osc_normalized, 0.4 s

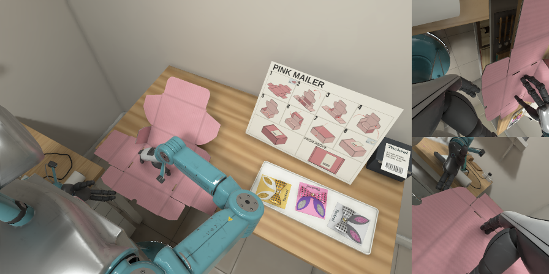R 405 55 15, 1 3 -100, 0 100 3, 96, tips 15 -13 122, 21 106 124, 4 107 125. L 236 155 46, 48 -84 24, -12 21 97, 96, tips 15 12 123, 22 -106 124, 4 -106 125. Base. Camera 141 -369 873, 46 31 -83, 49 -87 -6

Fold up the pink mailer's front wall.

[0.000, 0.000, 0.000, 0.000, 0.000, 0.000, -0.85, 0.000, 0.000, 0.000, 0.000, 0.000, 0.000, 0.004, -0.006, -0.002, 0.118, -0.116, 0.110, -0.053, -0.030, -0.059, -1.00, 0.000, 0.000, 0.000, 0.000, 0.000, 0.000, 0.000, 0.000, 0.000, 0.000, 0.000, 0.000]
